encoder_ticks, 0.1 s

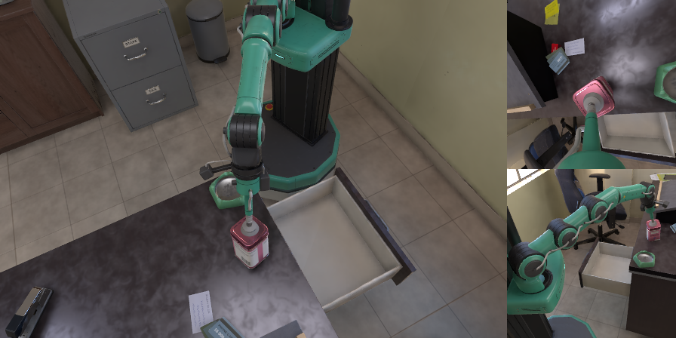R joints -39 75 -14 38 0 55 -111, 636 465 882, 34 28 -90, -44 -80 -41, 0. Torso joints 614. Camera 804 737 1670, -32 -43 -84, -71 70 -8
1608,2904,1893,2476,2053,2673,791,0,614

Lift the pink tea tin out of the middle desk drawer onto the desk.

1608,2898,1898,2493,2053,2651,791,0,614
